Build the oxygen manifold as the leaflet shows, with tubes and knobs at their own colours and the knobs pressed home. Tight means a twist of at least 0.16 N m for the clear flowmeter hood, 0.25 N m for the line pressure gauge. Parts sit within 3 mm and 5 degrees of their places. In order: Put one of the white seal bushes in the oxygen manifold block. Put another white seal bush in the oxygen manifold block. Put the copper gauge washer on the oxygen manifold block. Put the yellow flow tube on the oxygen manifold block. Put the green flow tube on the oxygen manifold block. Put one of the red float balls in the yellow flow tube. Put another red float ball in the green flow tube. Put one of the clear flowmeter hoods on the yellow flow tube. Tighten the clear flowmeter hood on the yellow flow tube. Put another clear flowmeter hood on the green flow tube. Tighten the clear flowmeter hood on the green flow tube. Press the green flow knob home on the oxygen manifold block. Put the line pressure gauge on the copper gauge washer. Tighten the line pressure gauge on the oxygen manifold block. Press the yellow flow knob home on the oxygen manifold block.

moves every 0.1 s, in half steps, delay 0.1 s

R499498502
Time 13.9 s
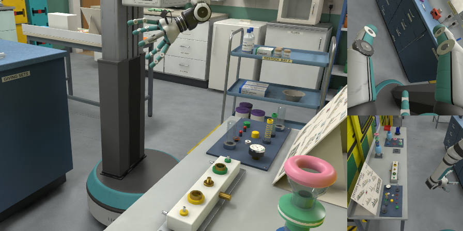C522 R472558570413546483491520598158t500410647i585472647m553573647r447573647l415472647e509433611

B500498500
B502491500
B504483500
B506474500
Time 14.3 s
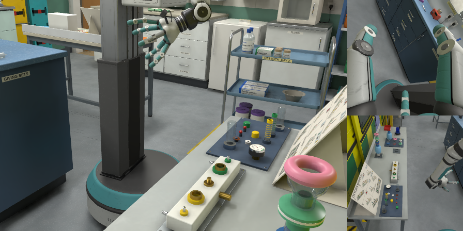C522 R471557567413546483491520598158t500410647i585472647m553573647r447573647l415472647e508433607

R496502495 B507465500
B509457500
B510451500
B511446500
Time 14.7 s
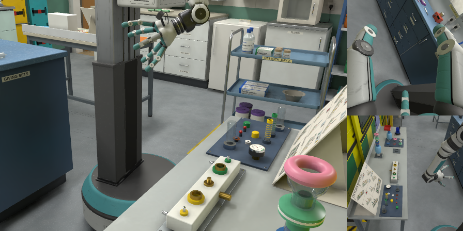C522 R468558552413546483491520598158t500410647i585472647m553573647r447573647l415472647e506433595

B512441500
B513437500
B514434500
B514432500
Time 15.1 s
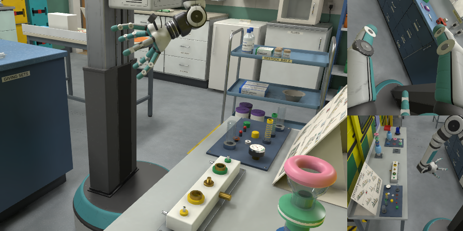C522 R463558526413546483491520598158t500410647i585472647m553573647r447573647l415472647e501433570

B514431500
B514432500
B514433500
B513436500
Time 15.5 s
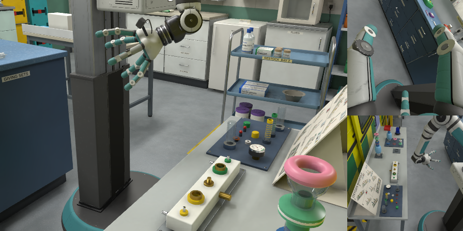C522 R457558495413546483491520598158t500410647i585472647m553573647r447573647l415472647e495433540

B512440500
B511445500
B510450500
B509457500
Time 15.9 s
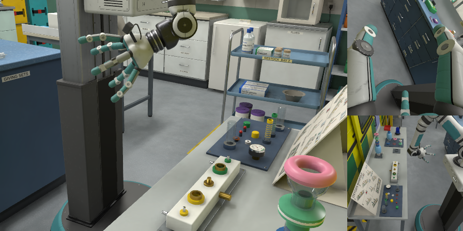C522 R452558470413546483492520598158t500410647i585472647m553573647r447573647l415472647e490433513

B508465500
B506473500
B504481500
B502489500
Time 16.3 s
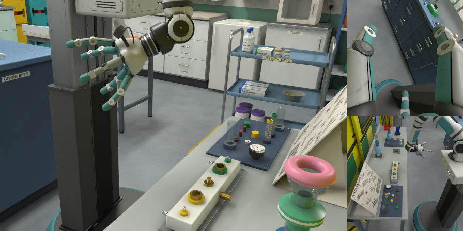C522 R450558455413546483491520598158t500410647i585472647m553573647r447573647l415472647e487433498

hold
hold
hold
hold
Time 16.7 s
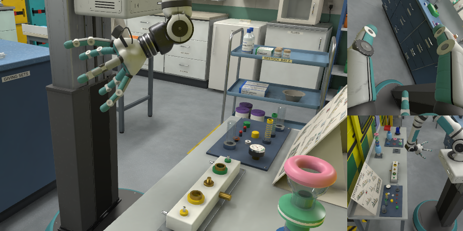C522 R449558454413546483491520598158t500410647i585472647m553573647r447573647l415472647e487433495

hold
R499502502
R499512502e500514500
R499530502e500530500
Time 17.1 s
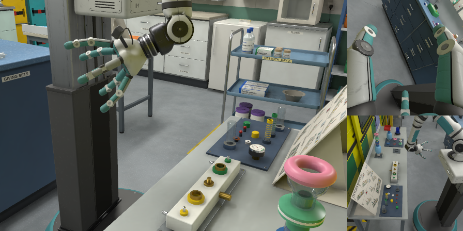C522 R450558454413546483491520598158t500410647i585472647m553573647r447573647l415472647e487433495

R498544503e501544498
R498548503e502548497
R499546502e502546497
R499538502e500540500
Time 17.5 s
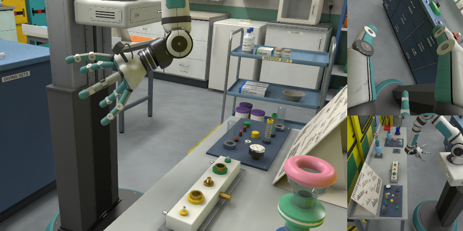C522 R449568454413546483491520598158t500410647i585472647m553573647r447573647l415472647e487442494

R497536500e499538502
R497538500e499540502
R499534502e498536503
R499518502e498522506
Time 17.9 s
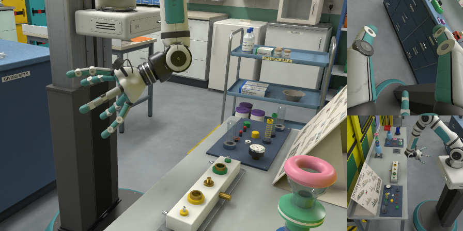C522 R449577454413546483491520598158t500410647i585472647m553573647r447573647l415472647e487451494

hold
hold
hold
hold
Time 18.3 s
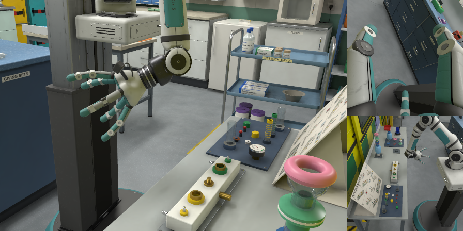C522 R449578454413546483491520598158t500410647i585472647m553573647r447573647l415472647e486453495

hold
Ri502499499l498499499
Ri510497495l490497495
Ri519494490l481494489
Ri518494489l482494489
Ri517495487l484495489
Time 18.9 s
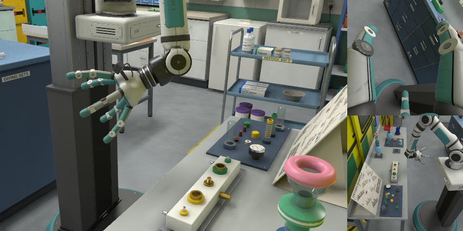C522 R449578454413546483491520598158t500410647i595469642m553573647r447573647l405469642e487453495

Rl488496491
Ri509497492
hold
Ri505498495
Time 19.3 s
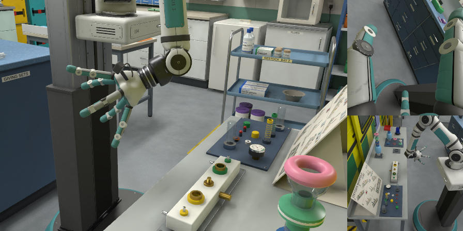C522 R449578454413546483491520598158t500410647i608465634m553573647r447573647l388464630e487453495

R509502509503500495500t500504500i502499498m498497500r502497500
R526508518506498487500t500507500m496494500r504494500
R544516528509498480500t500510500m494492500r506492500
R561520535514496473500t500510500i501500499m494492500r506492500
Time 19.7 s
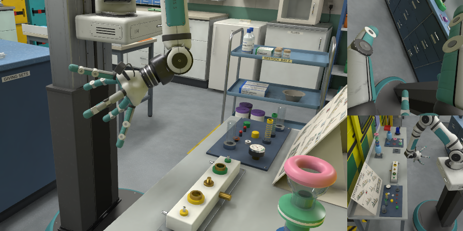C522 R452579456415550484492518598156t500414647i612463630m550569647r450569647l387463629e487452496

R572520536516496470500t500509500m494492500r506492500
R577520537516494467500t500506500m494492500r506492500
R580518536514494466500t500505500m494491500r506491500
R582514536513492468500t500505500m494491500r506491500
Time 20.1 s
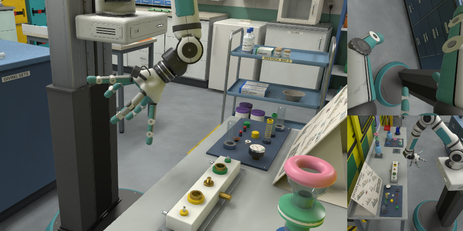C522 R468585463428568487491509599131t500426647i611464631m543559647r457559647l387463629e490447502

R585512535511492466500t500507500m494491500r506491500
R587510536510492465500t500507500m493491500r507491500
R588504535509490467500t500508500m493491500r507491500
R589500533507488466500t500508500m493491500r507491500
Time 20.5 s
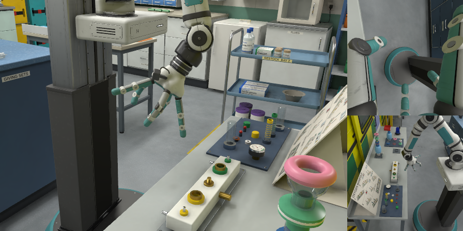C522 R487588471447584490486503599108t500434647i611464631m535548647r465548647l387463629e492443509

R592498533507490466500t500508500m493491500r507491500
R592494533504490466500t500508500m497496500r503496500
R591488530502488465500t500508500m497496500r503496500
R591484530502488465500t500509499m497496498r503496498
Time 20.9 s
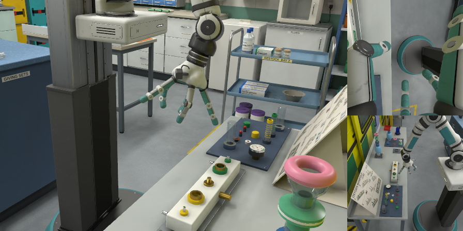C522 R507588478470595490478503598085t500444647i611464631m528539647r472539647l387463629e493438517

R590480529500488466500t500510499
R590478529497488466500t500506499i501500499m496495499r504495499l501500501
R588472528497488466500t500520494i499500501m489484494r511484494l503501503
R586466526494488467500t500501500i502499498m501500500r499500500l500501500
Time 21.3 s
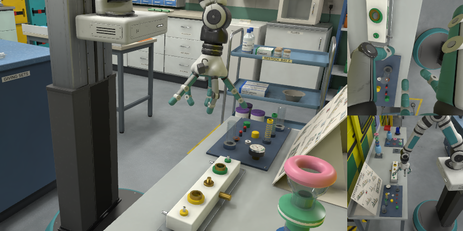C522 R528585485495599488471510595071t500455646i611464631m525534645r475534645l387463629e492434524

R585460525493488465500t500498501i503499497m503504501r497504501l499500499
R584458527491488467500
R572460523491490471500t500498500l497499497
R558464519493494475500
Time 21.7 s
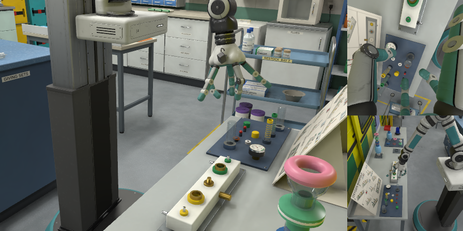C522 R548577490520597483466523591067t500458646i612464630m524533645r476533645l389464631e490430531

R536474511495496482500
R514488505
hold
hold
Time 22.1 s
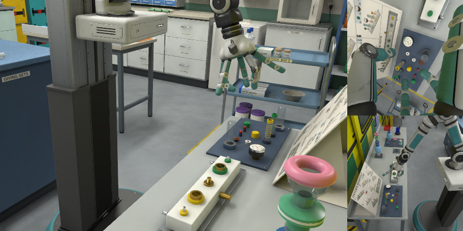C522 R557571493532593480466531589069t500457645i611464630m525534645r475534645l388464631e489428534

hold
R497498500
hold
R496496499
hold
R497498500
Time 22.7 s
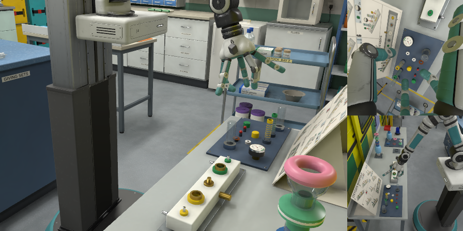C522 R557571493532593480466531589069t500457645i611464630m525534645r475534645l388464631e488428534

hold
hold
R507512505494498491500t500502498m499499498r501499498l499499499
R519530508490496483500t500505494m497496494r503496494
R530548513494496491500t500508490m495494490r505494490
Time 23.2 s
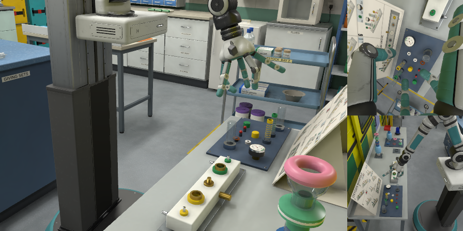C522 R559574494538590478467536587064t500460643i611464630m523532643r477532643l388464630e491430533

R537560514504496505500t500510490m495492490r506492490l499500499
R544570514512494518500t500510493m494492493r506492493
R546574515518494527500t500508497m494492497r505492497
R543570515516496533500m498498499r501498499
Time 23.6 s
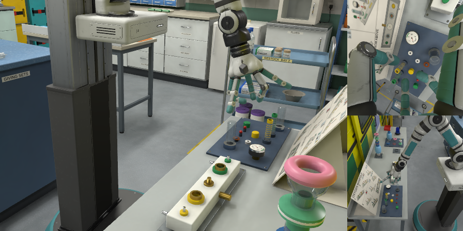C522 R567587497531594484461528588043t500471633i611464630m517524633r483524633l389464631e501437530

R537562514512496535500t500503500m498497499r502497499
R529550511508496530500t500500501m499499499r501499499
R520536507504498522500t500499501i500500499m495493496r505493496l500500499
R509518504502498511500t500492501i501500499m499499500r501499500l498499498
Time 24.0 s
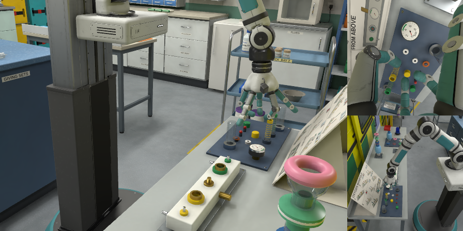C522 R574601500506600492454510588034t500474633i611464631m514519632r486519632l390464631e517455528

Rt500498499r500500501
R497498498500500500500t500503499i503499497
Rt500510496i502499498m497496498r503496498l499500499
R498498499t500517489i499500500m492488491r509488491l502501502
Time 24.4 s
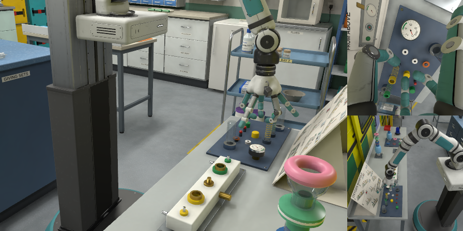C522 R575602500504600493454509588034t500473633i610465632m514519632r486519632l388463630e518456528

Rt500501501i503499497m501501501r499501501l499500499
Rt500496504
R498510499i506498494
R498532499i504499496
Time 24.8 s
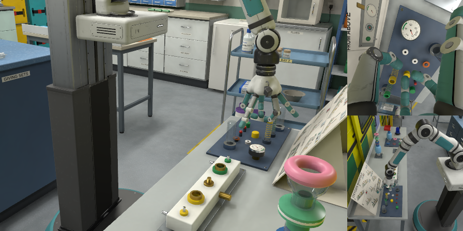C522 R575602500505600493454509588028t500478632i609465632m513518632r487517632l389464631e518456528

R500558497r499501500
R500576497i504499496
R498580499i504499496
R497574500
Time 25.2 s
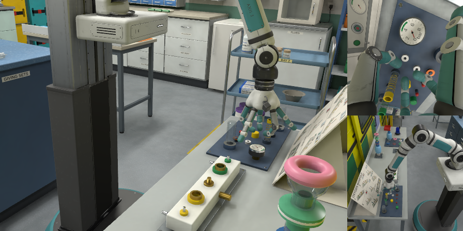C522 R575616500504600493454508588032t500476633i610465632m514519633r486519633l389464631e523464526

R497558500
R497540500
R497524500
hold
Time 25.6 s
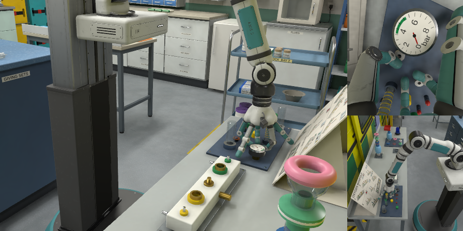C522 R575627500505600492454509588031t500478630i610465632m514519633r486519632l389464631e527475524

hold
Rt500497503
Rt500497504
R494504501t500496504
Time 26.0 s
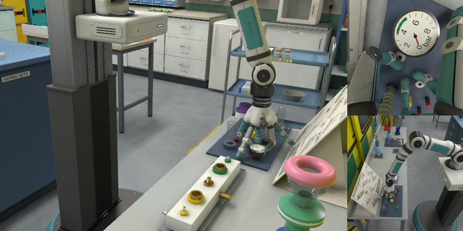C522 R575627500505600492454510588031t500478630i610465632m514519633r486519632l389464631e527475524

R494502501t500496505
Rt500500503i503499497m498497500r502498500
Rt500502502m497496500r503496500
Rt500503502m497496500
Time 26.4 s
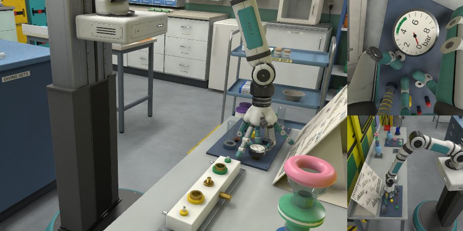C522 R575627500505600492454510588029t500478631i610465632m513518633r486518633l389464631e527475524

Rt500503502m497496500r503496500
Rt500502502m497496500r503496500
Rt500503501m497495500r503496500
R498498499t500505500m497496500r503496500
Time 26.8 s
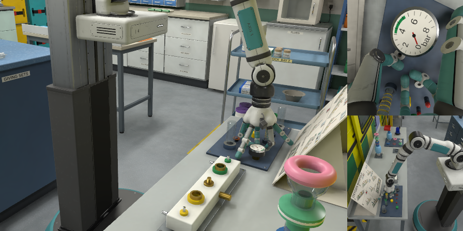C522 R575628500505600492454509588018t500482633i610465632m509513632r490513632l389464631e527476524

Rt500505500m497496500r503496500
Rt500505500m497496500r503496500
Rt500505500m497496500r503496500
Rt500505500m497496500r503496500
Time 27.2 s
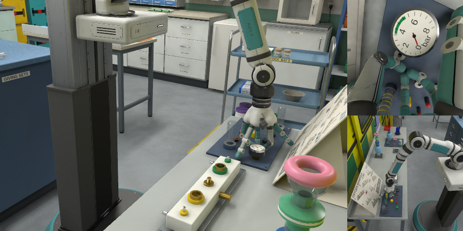C522 R575628500505600493454509588006t500489633i610465632m507508633r493509633l389464631e527476524

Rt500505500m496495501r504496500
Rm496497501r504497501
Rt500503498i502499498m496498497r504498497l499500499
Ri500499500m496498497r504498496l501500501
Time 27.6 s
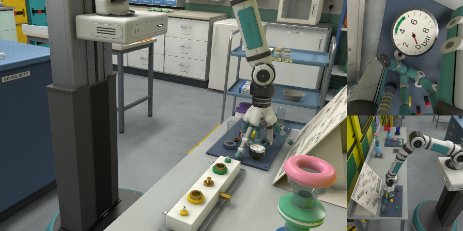C522 R575627500505600493454509588000t500493634i610465632m506505635r494506635l389464631e527475524

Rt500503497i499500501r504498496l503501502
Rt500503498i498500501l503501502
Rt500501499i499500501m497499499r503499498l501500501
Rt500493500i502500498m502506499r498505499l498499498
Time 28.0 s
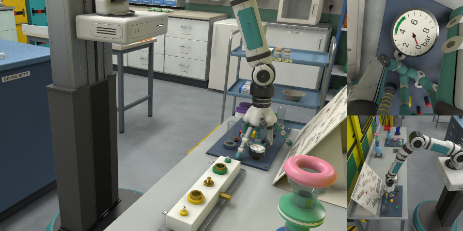C522 R575628500505600493454509588000t500493633i607465634m506504634r493506634l393465634e527476524

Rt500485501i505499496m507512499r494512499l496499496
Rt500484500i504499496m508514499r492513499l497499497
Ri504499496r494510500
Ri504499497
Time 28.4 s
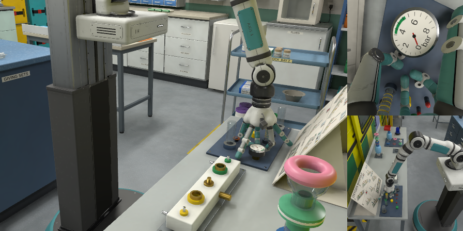C522 R575628500505600493454509588025t500478633i610464632m512515632r488516632l392465633e527476524

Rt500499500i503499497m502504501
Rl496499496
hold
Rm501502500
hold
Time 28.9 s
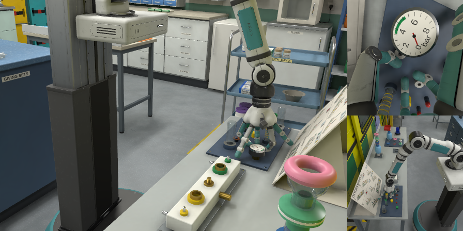C522 R575628500505600493454509588033t500476633i613464629m514520632r486519632l390464632e527476524

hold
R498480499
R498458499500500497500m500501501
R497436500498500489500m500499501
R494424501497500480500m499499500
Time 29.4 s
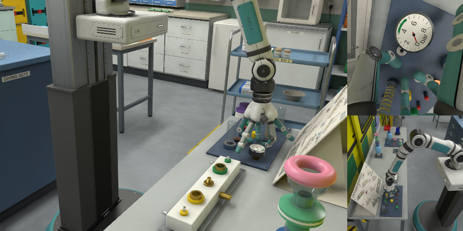C522 R575622500506599492454510588034t500476633i613464629m515521633r486520632l390464632e526472524

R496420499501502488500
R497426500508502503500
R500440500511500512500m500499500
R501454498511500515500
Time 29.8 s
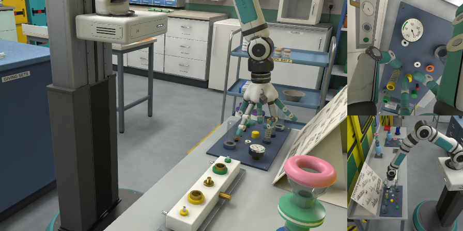C522 R575606500511599494455510589033t500476633i613464629m514520633r486520632l390465632e519458526

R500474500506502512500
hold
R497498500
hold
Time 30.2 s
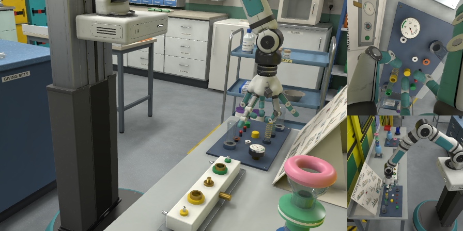C522 R575601500504600498455504589032t500476633i613464629m514519633r486520632l390464632e518456526

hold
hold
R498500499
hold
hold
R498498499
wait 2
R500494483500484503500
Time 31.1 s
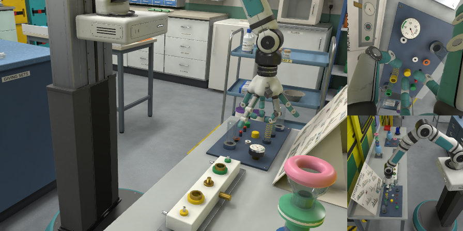C522 R575602500504600498455504589032t500476633i613464629m514519633r486520632l390464632e518456526

R501492467502468504500
R500496461502462504500
R499504463501466506500
R499504477502478504500
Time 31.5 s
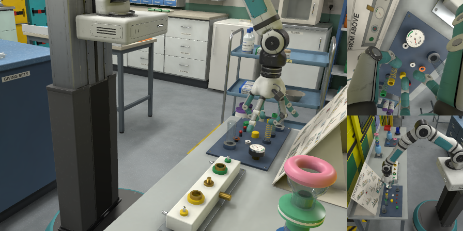C522 R576601494501600500437501577032t500476633i613464629m514519633r486520632l390465632e518458523

hold
hold
hold
hold
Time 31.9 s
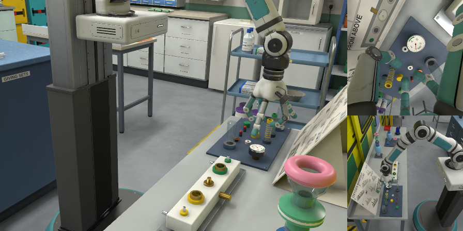C522 R576602492500600501432500573032t500476633i613464629m514519633r486520632l390465632e518460522

R498522499
R500548497
R500572497
R498580499498500499500
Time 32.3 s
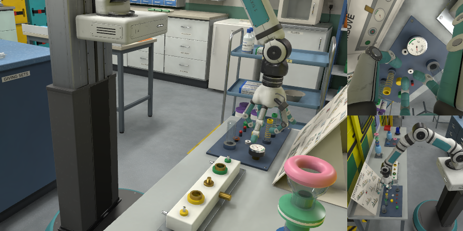C522 R576609492500600501432500573032t500476633i613464629m514519633r486520632l390465632e520464521

R496580499
R497568500
R497550500
R497532500
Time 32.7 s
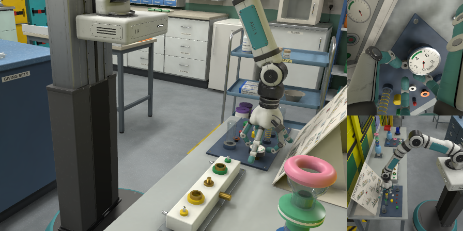C522 R576625491500600500432500573032t500476633i613464629m514519633r486520632l390465632e525477518

R498514499
R498504499
Rt500501500m499499500r501499500l497499497
Rt500505500m497496500r503496500
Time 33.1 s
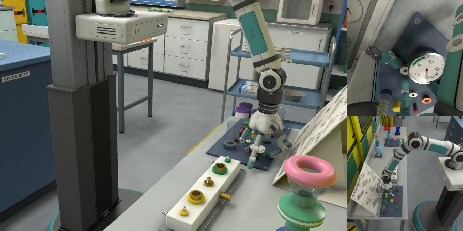C522 R576628491500600500432500573032t500476632i613464629m514519632r486519632l390464632e526480518

hold
R497500500t500504500m497496500r503496500
Rt500504500m497497500r503496500
Rt500504501m497497501
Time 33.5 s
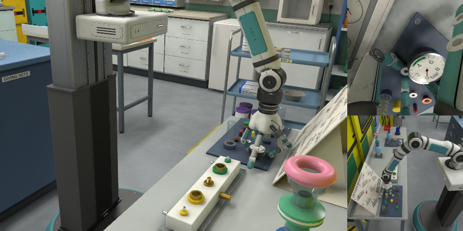C522 R576628491500600500432500573021t500482632i613464629m511515632r489515632l390464632e526480518

Rt500502501m499499501r502497501
Rt500498500m501501500r503497500
Rr503496500
Rt500502499m499499499r500500499l498499498
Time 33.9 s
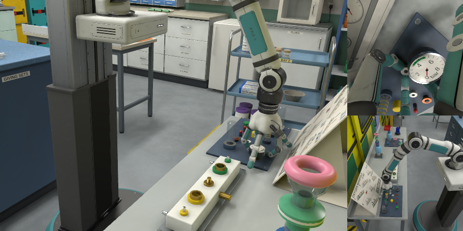C522 R576628491500600500432500573017t500483633i613464629m510514632r492512632l390464631e526480518

Rt500505498i496501504m498497499r500500499l500499500
Ri494502505l503501502
Ri494502505m499497499l505502504
Ri494502505l505502504
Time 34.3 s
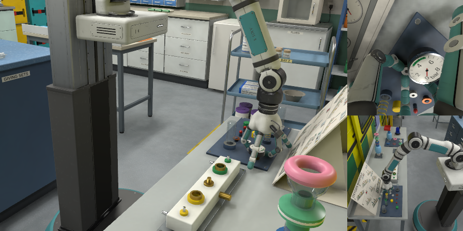C522 R576628491500600500432500573016t500484632i609465633m510514632r492512632l392465633e526480518

Ri494502505l506502505
Ri494502505l506502505
hold
Rl501500501
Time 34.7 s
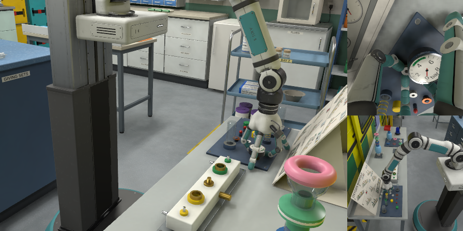C522 R576628491500600500432500573016t500484632i602467638m510514632r492512632l398467638e526480518

R497496500l498499499
R497492500i500500499
R497488500
R497486500i499500500m499496498
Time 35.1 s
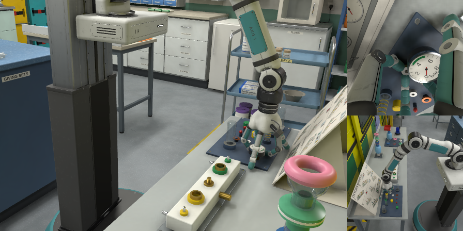C522 R576627491500600500432500573016t500484632i600468639m510515633r492512632l398467639e525479518

R498480499i495501503
R500474500
R500466500
R497460500500504500500
